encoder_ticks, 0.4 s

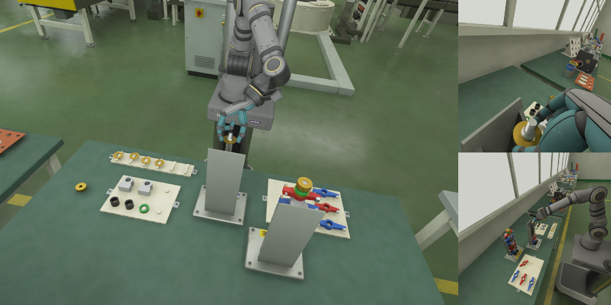R joints -1 16 22 102 121 -61 -40, 545 47 297, 46 7 -88, 18 -98 2, 20, tips 14 17 104, 12 63 105, 5 36 58. Torso joints 536. Base. Camera 1080 92 721, -75 -6 -66, -17 98 10
2039,2225,2301,3203,3430,1354,1589,20,14,17,104,12,63,105,5,36,58,536,0,0,2048

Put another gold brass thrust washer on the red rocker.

2018,2298,2279,3255,3343,1408,1717,5,13,20,104,12,59,104,5,36,58,536,0,0,2048
